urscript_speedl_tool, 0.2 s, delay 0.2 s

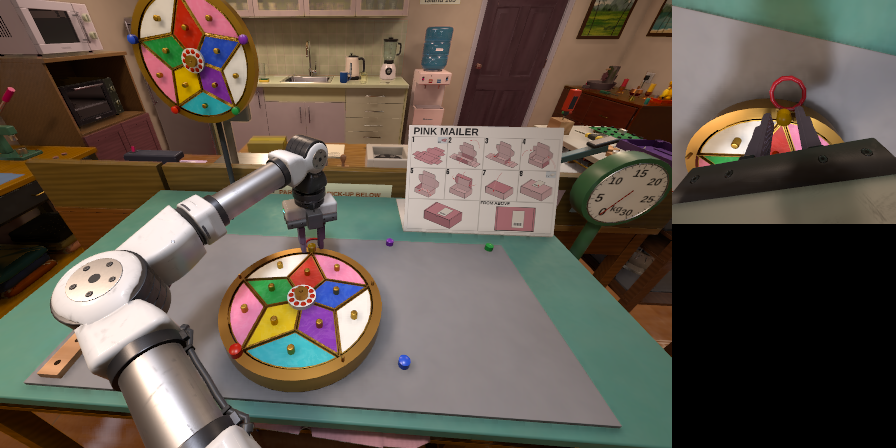R -57 418 511, 0 100 0, 94 0 34, 31. Base. Head 4 35. Camera 1342, 0 57 82, 100 0 0

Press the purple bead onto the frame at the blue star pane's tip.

speedl(in_tool([-0.001, 0.031, -0.075, 0.00, 0.00, 0.00]), a=5)
rq_move(183)
set_base([0.000, 0.000, 0.00])
set_head([0.00, 0.00])
